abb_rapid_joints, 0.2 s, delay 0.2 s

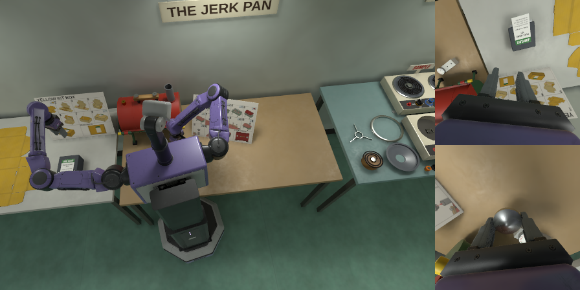R joints 106 21 46 118 -78 -58 61, 365 -75 104, 0 0 -100, -73 68 0, 56. L joints 130 82 65 90 -36 -132 21, 455 516 383, 0 0 -100, 57 82 0, 38. Torso joints 795. Base. Camera -503 -68 1591, 46 -14 -88, -30 -95 0
T_ROB_R: MoveAbsJ [106.1,21.5,46.5,117.8,-78.0,-58.4,60.6], vmax, fine, tool0;
T_ROB_R: g_MoveTo 56.3;
T_ROB_L: MoveAbsJ [130.0,81.7,64.8,89.9,-36.3,-131.8,21.2], vmax, fine, tool0;
T_ROB_L: g_MoveTo 38.1;
Set_torso [795.1];
Set_base [0.0,0.0,0.0];

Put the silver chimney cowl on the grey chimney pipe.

T_ROB_R: MoveAbsJ [120.8,28.0,53.1,122.0,-56.9,-69.0,56.4], vmax, fine, tool0;
T_ROB_R: g_MoveTo 46.3;
